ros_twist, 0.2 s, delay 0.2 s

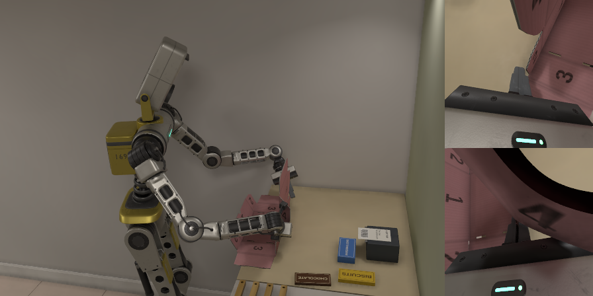R 518 -149 845, 15 70 -70, 97 -24 -3, 2. L 598 137 853, 30 -62 -73, -93 -4 -36, 0. Base. Camera 408 -1735 1897, -5 92 -39, 100 3 -6

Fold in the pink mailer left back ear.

right_twist: {linear: {x: 0.000, y: 0.000, z: 0.000}, angular: {x: 0.00, y: 0.00, z: 0.00}}
right_gripper: {position: 0.000}
left_twist: {linear: {x: -0.148, y: -0.034, z: -0.003}, angular: {x: 0.00, y: 0.00, z: 0.00}}
left_gripper: {position: 0.000}
cmd_vel: {linear: {x: 0.000, y: 0.000}, angular: {z: 0.00}}
